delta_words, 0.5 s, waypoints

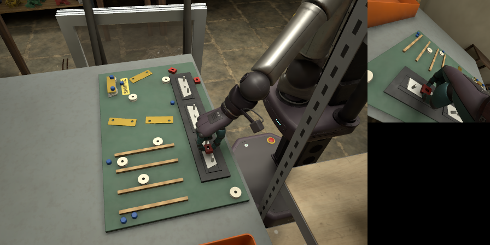R 80 678 503, 0 100 0, -97 0 -23, 8, tips 15 31 124, 15 63 125, 7 45 63, -10 43 56, -22 42 51. Base. Camera 737, 1 75 66, 100 -1 0

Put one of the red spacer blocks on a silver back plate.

R down 10 close 8t501511497i502489496r500500500l501500500
